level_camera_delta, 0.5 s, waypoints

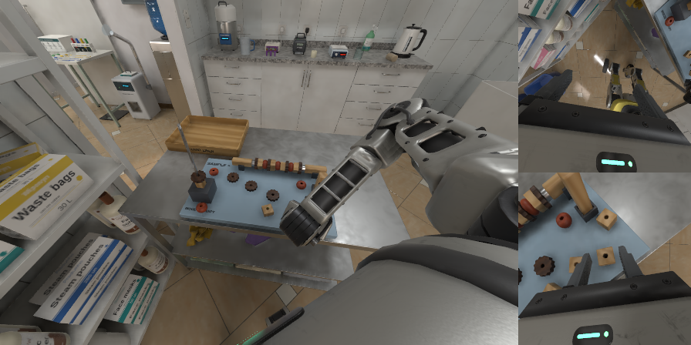R 161 473 270, 40 74 54, 81 0 -59, 50. L -358 124 33, 0 100 0, 90 0 44, 110. Head -26 47. Camera 545, 0 73 69, 100 0 0

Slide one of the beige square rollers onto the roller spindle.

R503529509499500500500
